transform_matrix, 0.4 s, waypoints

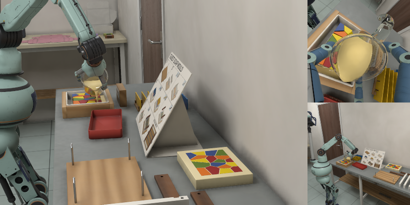R 342 -237 148, 6 80 -60, 100 -3 6, 103, tips 0 -60 147, 51 30 147, -52 30 146. Base. Camera 129 -2298 586, 21 94 -26, 97 -23 -3
matrix: -0.028 0.998 0.060 0.342 0.603 -0.031 0.797 -0.237 0.798 0.058 -0.600 0.148; gripper: 0.103; thumb: 0.000 -0.060 0.147; index: 0.051 0.030 0.147; middle: -0.052 0.030 0.146
base: 0.000 0.000 0.000

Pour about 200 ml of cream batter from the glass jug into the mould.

matrix: -0.034 0.998 0.058 0.297 0.580 -0.028 0.814 -0.235 0.814 0.061 -0.578 0.148; gripper: 0.088; thumb: 0.000 -0.035 0.145; index: 0.016 0.010 0.140; middle: -0.014 0.013 0.140
